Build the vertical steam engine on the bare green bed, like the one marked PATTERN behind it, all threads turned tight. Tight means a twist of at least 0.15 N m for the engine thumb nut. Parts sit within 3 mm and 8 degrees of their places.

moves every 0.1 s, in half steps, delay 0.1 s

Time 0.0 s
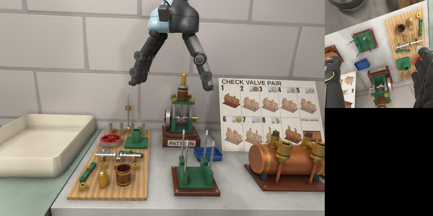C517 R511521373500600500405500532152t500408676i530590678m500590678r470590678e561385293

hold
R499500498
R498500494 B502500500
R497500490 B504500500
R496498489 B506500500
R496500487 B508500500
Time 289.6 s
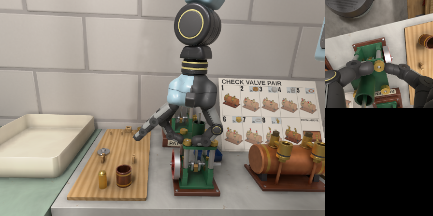C517 R523560363500600500403500525018t500479658i530624657m500520661r470625656e546378343

R500500500500516500500t500508495i500494505m500483491r500493506
R498500501500530500500t500514491i500493506m500474485r500493506
R499500498500538500500t500515491i500492506m500474484r500492506
R499500498500540500500t500516490i500492506m500474484r500492506
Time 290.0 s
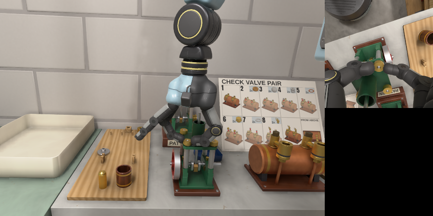C517 R523560364500600500408500538015t500480657i530619662m500518659r470619662e545378342

R499500498500540500500i500492506r500492506
R499500498500540500500t500516491i500492505r500492505
R500500500500540500500i500492505r500492505
R500500500500540500500i500492505r500492505
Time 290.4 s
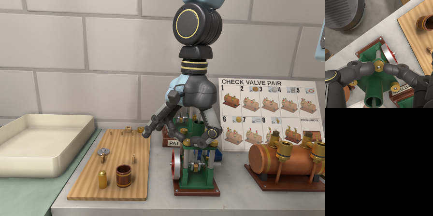C517 R523560363500600500422500563014t500480657i530608669m500518659r470609669e543378341

R500500500500540500500i500492505r500492505
R499500498500540500500i500493504r500492504
R499502498500540500500
R500502500500540500500r500496502
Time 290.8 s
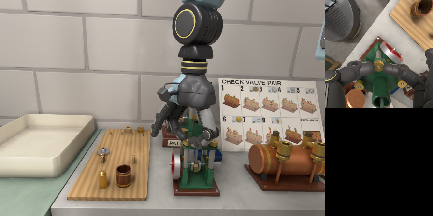C517 R523559363500600500443500582014t500480657i530600675m500518659r470599674e541378339

R500502500500530500500r500496502
R500502500502520499500
R500502500502516499500
R500500500500498500500
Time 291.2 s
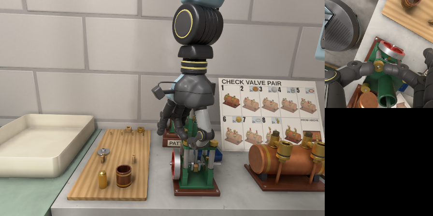C517 R523559363500600500460500591014t500480657i530599675m500518659r470595676e539378338

hold
hold
hold
hold
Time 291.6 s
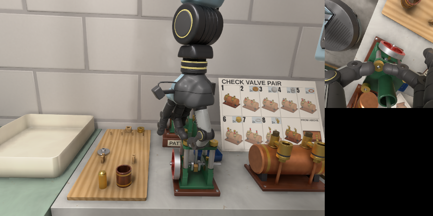C517 R523559363500600500457501590014t500480657i530599675m500518660r470595677e540378339

R500502500500508500500
R498502501501514502500
hold
hold
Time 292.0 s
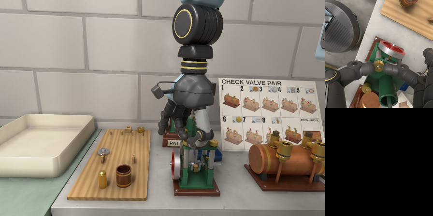C517 R523559363500600500462500593014t500480657i530599675m500518660r470595677e540378339

R498500501t500512493i500499500m500480489
Rt500504498m500492497
Rt500499500i500501500m500500501
Ri500501500m500501500
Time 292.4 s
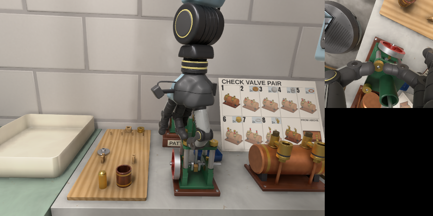C517 R523559363500600500462500593014t500480658i530597675m500518660r470595677e540378339

R500500500t500499500
R500494500t500501500
R494468500t500498500m500501500
R481450500500496500500t500494500i500503498m500505500r500504498
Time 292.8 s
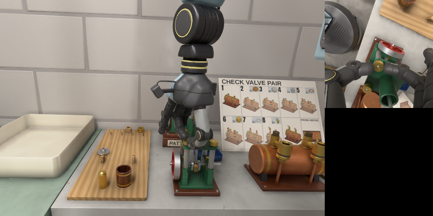C517 R523558363500600500463500593017t500479658i530599675m500519660r470595677e540376337

R452476501503488501500t500491500i500514492m500509500r500516491
R421524502503480501500t500489501i500519487m500511500r500519489
R403554504503476501500t500489500i500518487m500511500r500519488
R399558505503476501500t500490503m500510503r500514490
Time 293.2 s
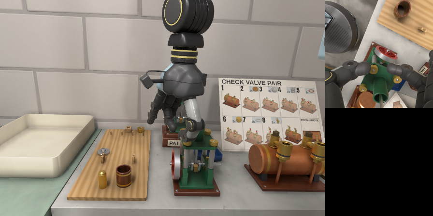C517 R511557364499600501454499589036t500469658i530614666m500529660r470611668e532379335

R402556502505476503500i500508493r500510492
R404556503505476503500i500507494r500506495
R411558503503478503500i500507494r500504497
R423558504503482503500r500502498
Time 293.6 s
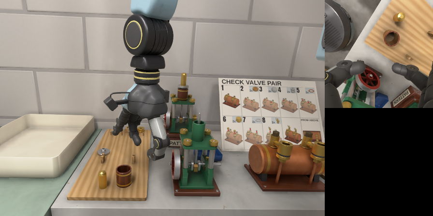C517 R490569365498600503439496579052t500461660i530619662m500536663r470623658e518392336

R454554502503488503500i500505496
R479546499r500501499
R496528499r500505496
R500510500
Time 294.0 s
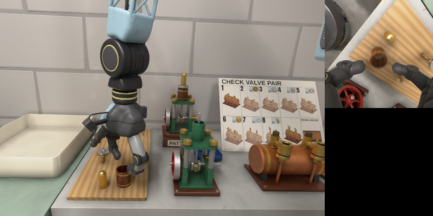C517 R482580365497600503434495575052t500461661i530624657m500536663r470622660e512401337

Rr500502498
R502500499500500500500
hold
R502502499
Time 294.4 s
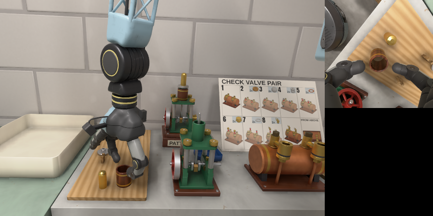C517 R482580365496600504434495575052t500461661i530625657m500536663r470625656e512401337

R501514502
R499530503t500502497m500498497
R499536503t500506497m500495497
R501530502t500509498m500492498
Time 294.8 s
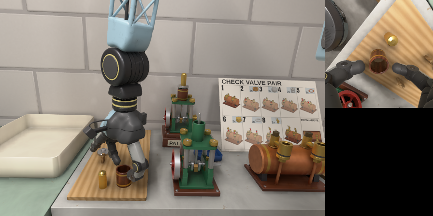C517 R481584366496600504434495575049t500462659i530625657m500535661r470625656e511406339

R502516499t500510499m500490499
Rm500489500
Rt500495502i500499500m500498499r500499501
Rt500498500i500496504m500493496r500495505
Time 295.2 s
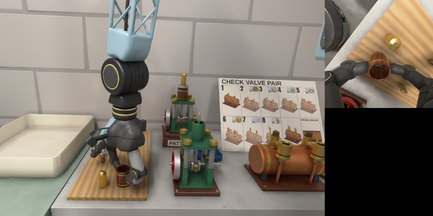C517 R482587366496600504434495575037t500469659i530625657m500529661r470625656e510407339

Rt500503498i500493506m500488494r500493506
Rt500506497i500493506r500493506
Rt500511495i500490508m500487496r500492506
Ri500493505r500492506
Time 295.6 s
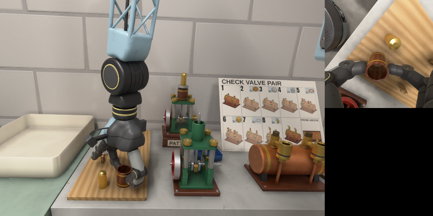C517 R482587366496600504434495575036t500466659i530615665m500526659r470618663e510407339

Rr500492506
Rt500509496i500498501r500492505
R500494500m500486495r500492505
R500468500
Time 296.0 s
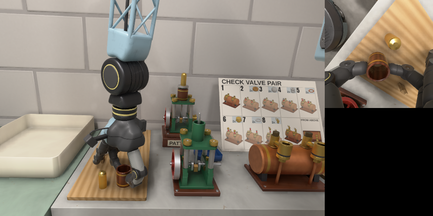C517 R482587366496600504434495575036t500468657i530605672m500527660r470608670e510407339

R500436500i500504498r500494503
R502414499
R502410499t500508497r500495502
R500410500i500501499r500495502
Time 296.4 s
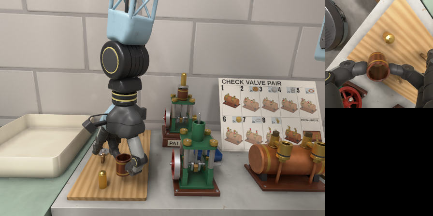C517 R482574366496600504434494575036t500468657i530607671m500527660r470601674e515394335

R504410501i500499501r500495502
R530416503499498498500i500497501
R557424509
R581434512499496498500
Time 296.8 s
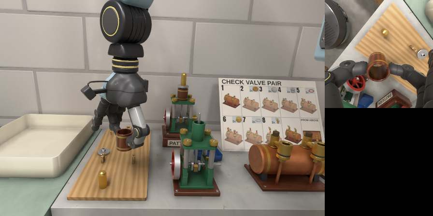C517 R485556366496600504433494574036t500468657i530605672m500527660r470595676e525379330

R595440514498496501500i500495503
R599444514498496501500i500493504
R599444514
R599446514499496498500
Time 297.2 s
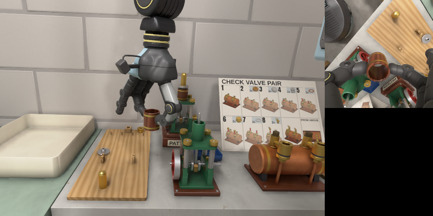C517 R505543369496600504431494572036t500468657i530599675m500527660r470595676e543368330

R597446513499496498500
R597448513499496498500
R590458513497496499500
R561494508
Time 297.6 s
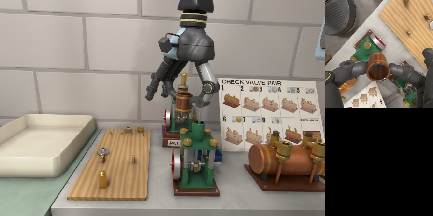C517 R525532372496600504429495570036t500468657i530597676m500527660r470595676e561359327

R532530507
R507550502
R500546500
R502528499
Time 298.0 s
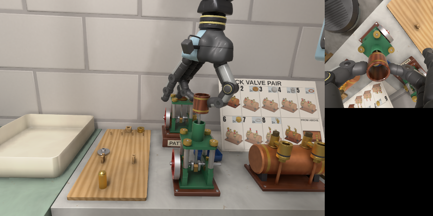C517 R531538373496600503428496570036t500468657i530597676m500527660r470595676e560363333

hold
hold
hold
R499502498
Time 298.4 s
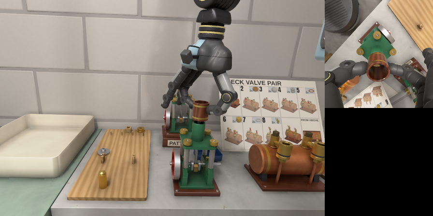C517 R531540373497600503429496570036t500468657i530597676m500527660r470595676e560364334

R499506498503498501500
R499510498
R499512498503498501500
R500512500
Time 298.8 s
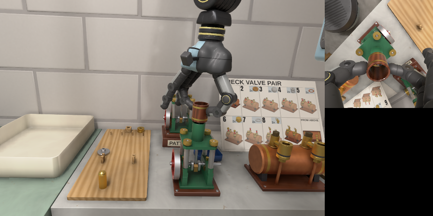C517 R531542373496600504428494569036t500468657i530597676m500527660r470595676e559365334

R500510500
R502510499
R502510499
hold
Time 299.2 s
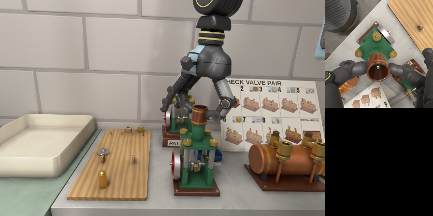C517 R531544373496600504428494569036t500468657i530597676m500527660r470595676e558367336

R500502500
hold
hold
R500522500
R500542500
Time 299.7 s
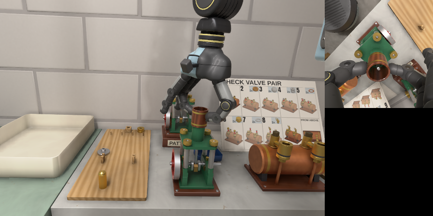C517 R531545373496600505428494569036t500468657i530597676m500527660r470595676e557368337

R500552500
R500544500t500506498m500489496
R500528500t500502499m500496499
R500514500t500499500m500500501
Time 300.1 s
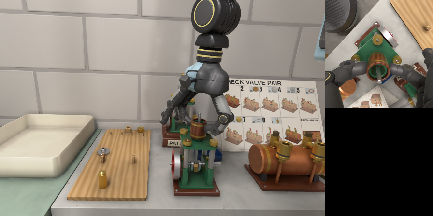C517 R531555373496600504428494569036t500468658i530597676m500527660r470595676e553375342

Rm500501500
Rt500499500
Rm500501499
Rt500497500m500503499
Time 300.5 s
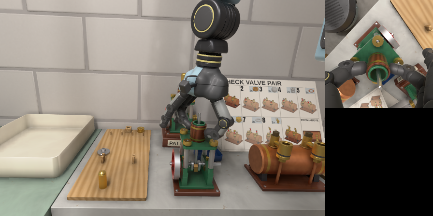C517 R531556373496600504428494569040t500466657i530597676m500529660r470595676e553375342

Rt500494503i500509495m500508501r500510495
Ri500516491r500519489
Rt500498502i500516490m500504501r500520488
R502498499t500501500i500512491r500517488
R502496499i500506495r500511492
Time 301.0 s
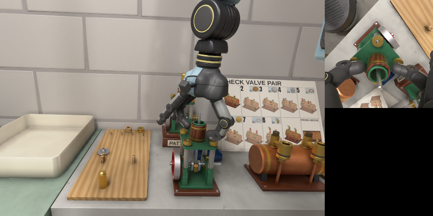C517 R531556373496600504428494569051t500461660i530613667m500536661r470614665e553375342

Ri500507494r500508494
hold
hold
R500494500t500501498i500511491m500498499
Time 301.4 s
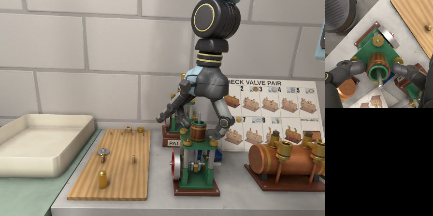C517 R531555373496600504428494569050t500462660i530614666m500536661r470624657e553375342

R500466500t500505498m500495499
R498436501t500508499i500509492m500492499r500500499
R489420499500506500500t500510500m500490500
R473426502500514500500t500497501m500489500
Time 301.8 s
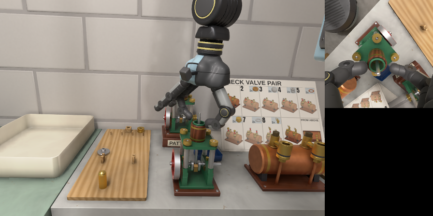C517 R530544373496600505429493570035t500469658i530622660m500528660r470621660e557367336

R442472508500528500500t500503499i500502498m500498499r500503498e469488474
R414522513500542500500t500500499i500504497m500499500r500505496e424530499
R398556516500550500500t500505499m500497500e396554510
R395560521500550500500t500505500e390562504
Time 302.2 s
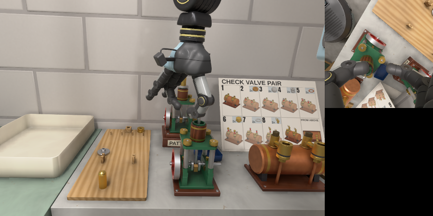C517 R514545375497600506450494586030t500470658i530623658m500523660r470624658e544370333

R400556524503550501500t500505500e392564499
R404556529503550501500t500505500
R404556535503548501500t500504500
R404556541503546501500t500501499i500499501m500496499r500501499
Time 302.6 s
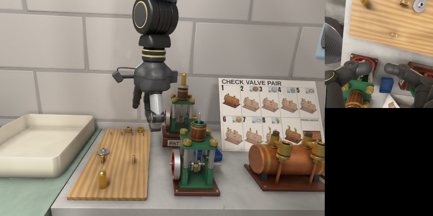C517 R494557381500600506484494599021t500476658i530625657m500520660r470623658e523384333

R406554547503546501500t500503497i500495505m500491496r500497502
R409552550504546501500t500501500i500500499m500501500r500501499
R410552554504544501500t500501501r500504496
R411550556503542501500i500504496r500503497
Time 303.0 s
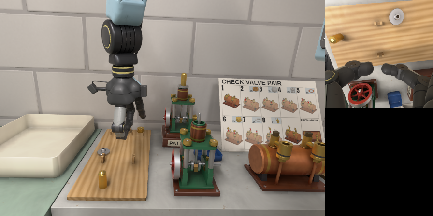C517 R475569392502600507518492598017t500477657i530620661m500518659r470621661e506402332

R415548557503542501500i500503497m500502501r500505496
R422546557503540501500i500503497r500503497
R438546543503530501500
R461542529503518501500i500503497r500505496
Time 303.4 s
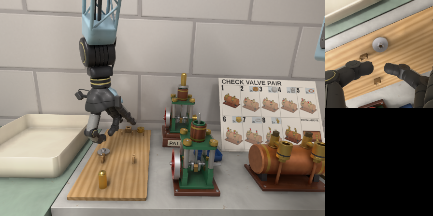C517 R458579402505600507544492590019t500478658i530619662m500520660r470620661e496423332

R484528516503508501500i500506495r500505496
hold
R502500499503500501500i500505496
Ri500503497
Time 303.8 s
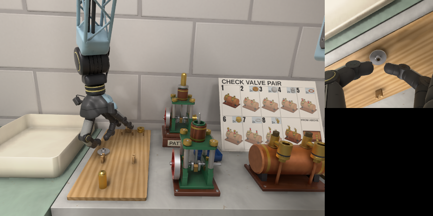C517 R456582404505600507547491588019t500478658i530623658m500520660r470624657e494428332

hold
R503514501
R503532503t500502500m500499500
R503538503501500502500t500505500m500495500
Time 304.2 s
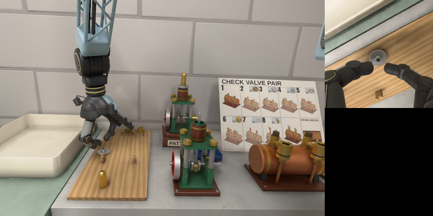C517 R457585404505600508547491588019t500478658i530625657m500520660r470625657e494430333

R501532502
R502518499t500504500m500495500
R501506497t500504500m500495500
Rm500495500
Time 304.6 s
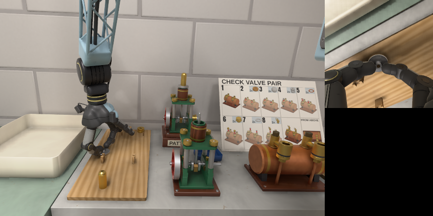C517 R457590405504600508547491588008t500483658i530625657m500514660r470625657e494433334

Rt500498500m500499500
Rt500501498i500498502m500495497r500498501
Rt500505496i500493506m500491494r500495505
Rt500508495i500493506m500487492r500493506
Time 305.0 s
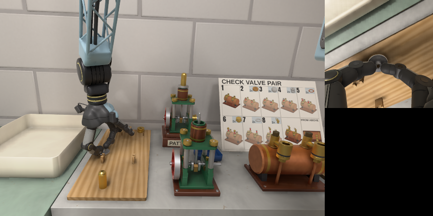C517 R457590405504600508547491588007t500483658i530622659m500513660r470622659e494433334

Ri500492506r500492506
Rt500509496i500492506m500486493r500492506
Ri500492506r500492506
Ri500492505m500486492r500492505
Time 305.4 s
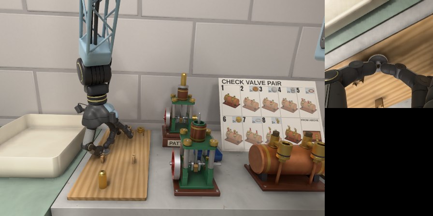C517 R457590405504600508547491588007t500483658i530613667m500513661r470613666e494433334

Rt500508495i500492505r500492505
R502498499i500492505r500492505
R508472498i500492505r500492505
R517440493i500493504r500492504
